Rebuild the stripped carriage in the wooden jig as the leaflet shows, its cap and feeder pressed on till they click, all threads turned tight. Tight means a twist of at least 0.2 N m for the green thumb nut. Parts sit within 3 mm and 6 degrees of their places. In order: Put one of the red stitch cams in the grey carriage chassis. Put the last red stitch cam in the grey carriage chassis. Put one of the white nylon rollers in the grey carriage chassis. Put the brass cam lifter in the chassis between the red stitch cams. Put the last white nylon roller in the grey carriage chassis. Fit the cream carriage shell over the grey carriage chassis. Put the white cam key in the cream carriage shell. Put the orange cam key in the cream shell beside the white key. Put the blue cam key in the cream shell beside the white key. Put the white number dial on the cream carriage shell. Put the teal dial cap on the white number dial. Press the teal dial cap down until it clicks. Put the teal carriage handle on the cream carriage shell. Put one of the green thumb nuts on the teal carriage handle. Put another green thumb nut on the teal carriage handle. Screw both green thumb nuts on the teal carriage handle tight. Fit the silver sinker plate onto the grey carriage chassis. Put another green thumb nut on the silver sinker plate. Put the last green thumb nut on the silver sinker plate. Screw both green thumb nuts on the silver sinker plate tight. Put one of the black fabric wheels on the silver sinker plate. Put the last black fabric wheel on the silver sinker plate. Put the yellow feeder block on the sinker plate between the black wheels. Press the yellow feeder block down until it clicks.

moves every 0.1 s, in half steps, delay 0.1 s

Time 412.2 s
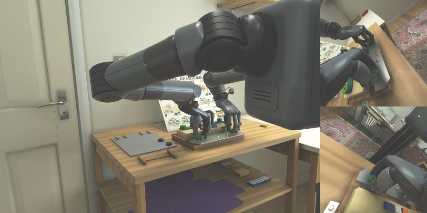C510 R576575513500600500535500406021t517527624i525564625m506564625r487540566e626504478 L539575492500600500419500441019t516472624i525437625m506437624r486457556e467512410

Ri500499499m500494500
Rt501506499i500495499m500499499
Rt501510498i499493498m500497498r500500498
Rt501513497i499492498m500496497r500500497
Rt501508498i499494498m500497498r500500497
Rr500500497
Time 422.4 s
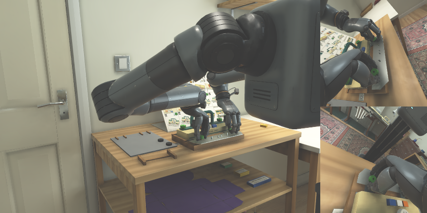C510 R576575513499600499525500403025t517526624i525567625m506567624r487540563e629503479 L539575492500600499442500419023t517473624i525434625m506434624r487458559e470523404

R503504501502506499500 L502502499501506502500t500498500i500501500m500499500
R501504502502558499500t501510498i500496498m500498499r500500499e537492506 L500504500501556502500t502488496i500504498m500504498r500500501
R501504502502588499500t502521494i499491496m500494496r500500497 L498504501498588501500t503478493i499509497m500509496r500500497e486444539
R501504502500598500500t504529490i499487495m500489495 L495502503498598501500t503475491i499512496m500512495
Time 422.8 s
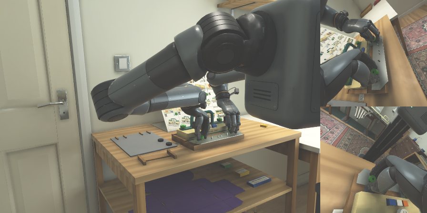C510 R576575513500600500508500400019t516527623i525563625m506563624r487540566e629503479 L539575492499600500429499430018t517470623i525436624m506435624r487460566e470523404

R502502499500602500500t504528490i499486495m500489495r500500497e599492501 L497502504500600500500t502474489i499514495m500513494r500500497
R501502497500606500500t505529489i499484495m500488495r500500497 L499500503500604500500i499515495r500500497
R499502498501610502500r500500497 L501500502500608500500t502474490m500512495
R500502500499610503500t506528490i499486495r500500497e609474476 L501500502498610501500t502474490m500513495r500500497
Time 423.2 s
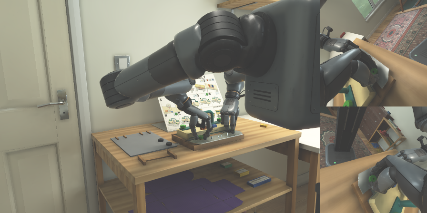C510 R576575513501600501445501416017t515529623i525563624m506562624r487541562e648502479 L539575492499600500401499488016t518469623i525436624m506436623r487460562e473517416

R500502500499606503500t506526491m500489496r500500497 L500500500498606501500
R500502500501594502500t505523492i499488496m500490496e570452478 L500500500498594501500t502475490i499513495m500512495r500499497
R500502500501582502500t504521493i499489496m500491496r500501498 L500498500498580501500t501476491i499512496m500511495
R500502500501568502500t503514496i499492498m500494498e530448489 L500498500499568503500t501483495i499508498m500508497
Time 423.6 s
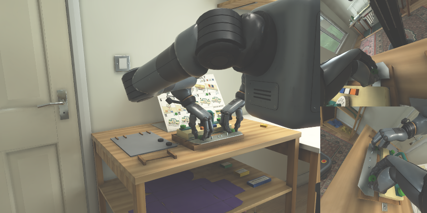C510 R576575513501600500401501485017t516530623i525563625m506562624r487541558e667496474 L539575493501600500424500566016t517469623i525436624m506436624r487459558e485516432

R500500500501542502500t501504499i500498499m500498499r500500501 L500500500499542503500t500495499i500502500m500502500r500501501
R500500500501510502500t499500500i500501500m500501500 L500500500498510501500t501500500i500499500m500499500
R500502500500472500500t500499500m500501500 L502500499500472500500t501501500i500499500
R500504500500442500500t500499500i500501500m500501500 L501502497500442500500t500501499i500498499m500498499r500500501
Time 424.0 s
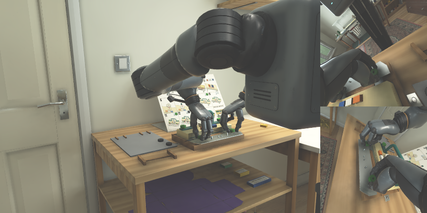C510 R576575513500600500400500506021t516528623i525565625m506564624r487541559e670490473 L539575493500600500440501580020t517471624i525435625m506435624r487460559e491515437

R499502498500424500500t500498500i500501500m500502500 L499502498500426500500i500499500
R500502496498410501500 L500502500502412499500i500499500m500499500e440502439
R499502498498398501500 L500502500502400499500
R499502498499392498500 L499504498501394497500i500501500m500501500
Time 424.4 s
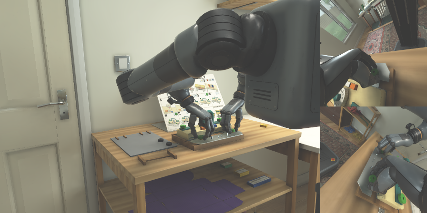C510 R577575513500600500414500449024t516526623i525567625m506566624r487541559e663498475 L539575493499600500405499532022t517472623i525433624m506433624r487460559e481517428

R499500498499392498500 L499504498503392496500t500499500m500500501r500500507
R498500501499396498500r500499502e394502511 L502502499503396496500t500495500i500503500m500501500r500500505
R498502501499400498500r500499503 L504502498501402497500t500501501i500499500m500499501r500500505e477524433
R498500501499400498500 L504502500502404499500t500502501r500500503
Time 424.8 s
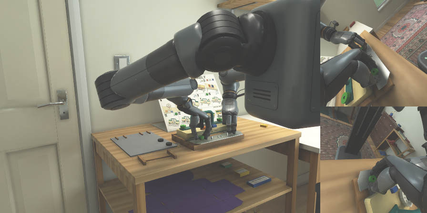C510 R577575513499600500475500403024t516526623i525567625m506566624r487540560e642503479 L539575492499600499410499456021t517471623i525434625m506434624r487460564e470517412

R500502500501402497500t501501500i500498500m500499500r500500506 L504502500504404498500i500501500m500501500
R499500503501428497500t501501500i499494500m500496500e450488494 L504500500504428498500i500500501m500505500
R500502500501466497500m500496500 L504500500502464499500t501492498i500503499m500504498r500500499
R500502500502518499500t500505499i500498499m500499499 L501502502501518502500t502480494i499509497m500508496r500500497
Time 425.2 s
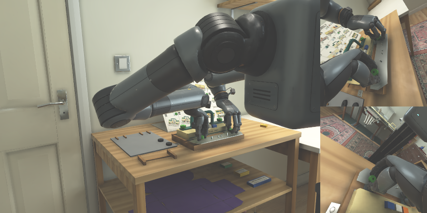C510 R576575513500600500534500406022t517526624i525564625m506564624r487540566e626503478 L539575492501600500450500413022t517473624i525433625m506435625r487460567e471526402

R500504500502566499500t501515496i500493497m500496498r500501498 L498506501501566502500t503472490i499513495m500512494e483456524
R501502502500592500500t502525492i499489496m500492496r500500497 L498504501501590502500t502479493i499509497m500510496r500500497
R502502499498598501500t504527490i499487495m500490495r500500497e588492505 L496502502501598502500t502476492i499510497m500511496r500500497
R502502499500600500500t505528489i499486495m500489495r500500497 L497502504498600501500t502473489i499512496m500513495r500500497
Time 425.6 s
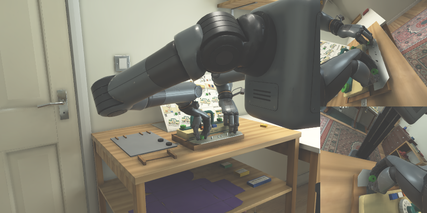C510 R576575513500600501485501401017t515529623i525563624m506563623r487540564e634503479 L539575492499600500415499447017t518469623i525436624m506436623r487460563e469520406

R501502497500604500500t505529489i499485495m500488495r500500497 L499502503498606501500i499513496r500500497
R499500498501606502500r500500497e612480481 L499502503500610500500r500500497
R500500500501608502500t505528490r500500497 L501502502498610501500
R500502500501604502500t505526490i499486495e590460474 L500500500498604501500r500499498
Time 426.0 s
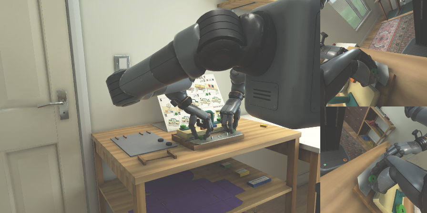C510 R576575513501600500420501440016t515530623i525563624m506563623r487540561e655501477 L539575492500600501403500522016t518468623i525436624m506436624r487460559e476517421

R500502500501588502500t505523492i499487496m500490496r500501497e563446482 L500500500498590501500
R500502500501576502500t505521493 L502500499498578501500t502475490i499512496m500513495r500499499
R500500500501562502500t504520494i499488496m500491497 L502500499499564503500t502476491m500512495r500499499
R499500498502534504500t503519494i499488496m500492497r500501499e514466493 L502500499499536503500i499511496r500499499
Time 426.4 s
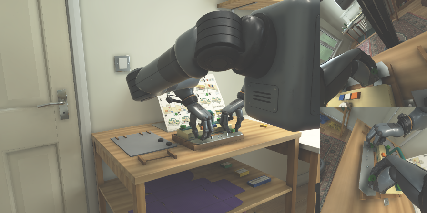C510 R576575513501600500400501500017t517530623i525563625m506562623r487541557e669492473 L539575493501600500435500576016t517469623i525436624m506436624r487459558e488516435

Rt502518494i499489496m500493497 Lt502477491r500499499
Rt502512497i499492498m500496499r500501499 Lt502478492i499510497m500511496r500499499
R499500498500500500500m500496498 L499500498500502500500t501485495i500507498m500508497
Rt502514496m500495498
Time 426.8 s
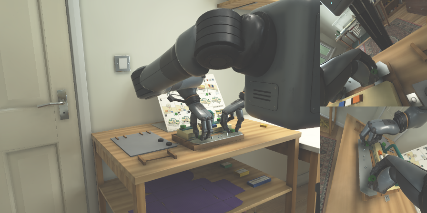C510 R576575513500600500400500509018t517529623i525563625m506562624r486542556e670488473 L539575493500600500442500582017t517469623i525436624m506436624r486457556e491515437

Lt501484495
Lt501483495
Lt501482494i499508498
Lt501481494m500509497
R498500496 L499500498
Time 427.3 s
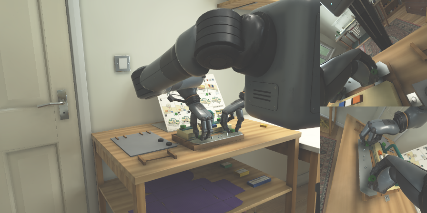C510 R576575513500600500400500509018t517529623i525563625m506562624r486543556e670488473 L539575493500600500443500582017t517470623i525436624m506436624r486457556e491515438

Lt502482494
Rt502515496i499491497 L501500497m500509496
Rt502517495i499490497m500493497
Lt502484495i500507498m500508497
R499500498500502500500t501508498i500496499m500497499 Lt501493498i500503499m500503499
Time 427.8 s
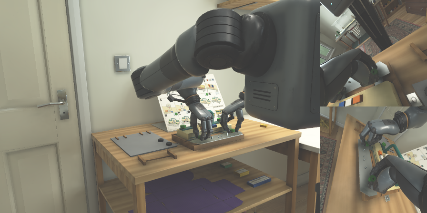C510 R576575512500600500400500509017t517529623i525563625m506562624r486543556e670488473 L539575492500600500443500582017t516469623i525436624m506436624r486457556e491515437

Rt501500500i500501500m500501500 L501500497500502500500t499500500i500499500m500499500
R501500497502482499500t500499500i500501500 L501500497500482500500t500501500
R501502497501452497500t500499500i500502500m500502500 L501500497502454499500t500501500i500498500m500498500
R501502497499434498500t500498500i500502500m500502500 L501502497502436499500
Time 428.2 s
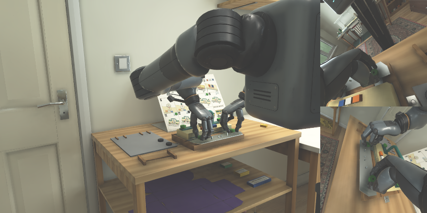C510 R576575512500600501400500500021t517527623i525565625m506564624r486543556e670489473 L539574492500600500435500576021t516472624i525435624m506435624r486457556e490515437

R501502497498420501500 L499504498501420497500
R500502500498406501500 L499504498501404497500i500501500
R500502500497396499500 L500502500501396497500t501498499i500501500e436498423
R498502501499392498500t500501500i500501500r500499502 L498502501501392497500
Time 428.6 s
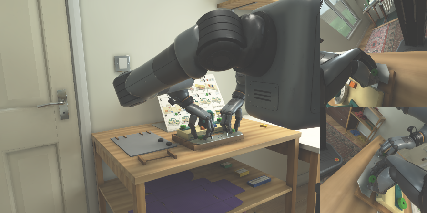C510 R576575512499600500420500441024t517526624i525567625m506566624r486543556e661498476 L539575492499600500403499523023t516473623i525434624m506433624r486457556e480518425

R499502503500392500500e393508514 L497504499501392497500
R501502502501394497500 L501504497502396499500e468518424
R501502502501396497500t500502500 L504502498502398499500e488542432
R499502503501398497500t500503499 L503500501504398498500
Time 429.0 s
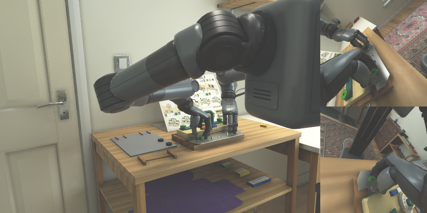C510 R577575512499600500487500401025t517525624i525568625m506566624r487542558e639502479 L539575492499600499415498447022t517472623i525434624m506433624r486457556e470519410

R497500504503416496500t499502500i499494500m500496501r500499509 L503498501504416498500t500499500m500502500r500502510
R499502503503452496500t499501500 L503500501504452498500t501487497i499506499m500507498r500502508
R501502502503500496500t500503500i500498499m500500499 L503502501503500501500t503476492i499512496m500512495r500501503
R504502503502552499500t501514496i500495497m500497497r500501500e532490506 L500504500501552502500t503472489i499514495m500513494r500500497
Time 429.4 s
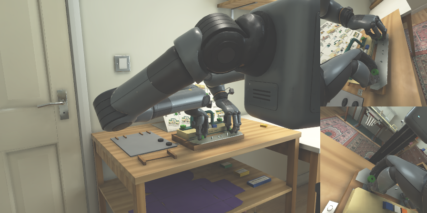C510 R576575512499600499534500406022t517525624i525564626m506562625r487540566e626503478 L539574492501600500450500413018t517470623i525436624m506435624r487459564e471528401

R504504503502586499500t502524492i499490496m500493496r500500497 L496504502499586503500m500514494e484442539
R503504501500598500500t504530488i499487495m500489495 L496504502499596503500i499513496r500500497
R504502498500602500500t506529489i499486495r500500497e601492500 L496502502500600500500r500500497
R504502498500604500500t507529489i499485495r500500497 L498502501500604500500
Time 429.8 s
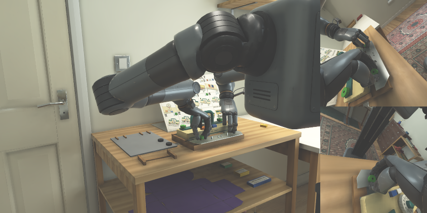C510 R576575513500600501473501404016t514529623i525563624m506560622r487541564e637502479 L539575492499600500409499458016t517469622i525436624m506435624r487459560e470520408

R503502496500608500500t508529489r500500497e614480485 L499502503498608501500
R503502496500610500500t508528489r500500497 L501502502498610501500t502474490r500499499
R503502496499608503500t508527490i499486496m500492497e596458476 L501502502498608501500
R502502495499594503500t508525491r500501497 L502502499498594501500
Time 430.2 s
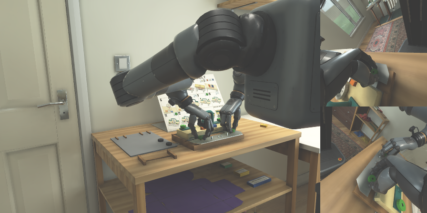C510 R576575513501600501412501452016t514530623i525564624m506560622r487541560e658499477 L539575492500600500406500535016t517469622i525437624m506435624r487459558e478517424

R502502495501580502500t507524492i499486496m500493498e548442485 L502500499498580501500r500499499
R502502495501570502500t505519494i499489496m500494497 L502500499499570503500t502478492i499510497m500511496
R501500493501546502500t501507498i500496499m500498499r500500501 L504500498499548503500t501491498i500504499m500504499
R501502493501516502500t499500500i500501500m500501500r500499502 L504502498500518500500t500501500i500499500m500499500r500501501
